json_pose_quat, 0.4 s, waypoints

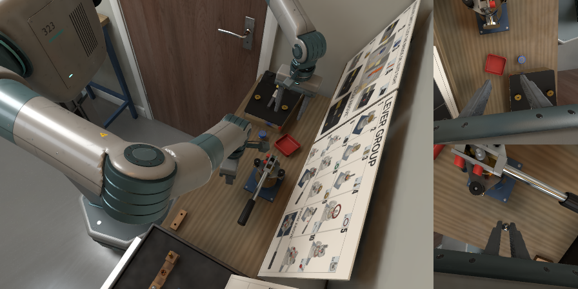R 581 -74 75, 0 0 -100, 6 -100 0, 18. L 715 180 166, 0 0 -100, -98 20 0, 70. Base. Camera 661 -497 903, -16 54 -83, 96 29 0
{"right": {"position": [0.581, -0.074, 0.075], "rotation": [0.001, -1.000, -0.028, 0.001], "gripper": 0.018}, "left": {"position": [0.715, 0.180, 0.166], "rotation": [0.000, 0.632, -0.775, 0.000], "gripper": 0.070}, "base": [0.000, 0.000, 0.000]}

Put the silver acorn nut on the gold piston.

{"right": {"position": [0.641, -0.022, 0.160], "rotation": [0.001, -1.000, -0.028, 0.002], "gripper": 0.014}, "left": {"rotation": [0.000, 0.632, -0.775, 0.001]}}
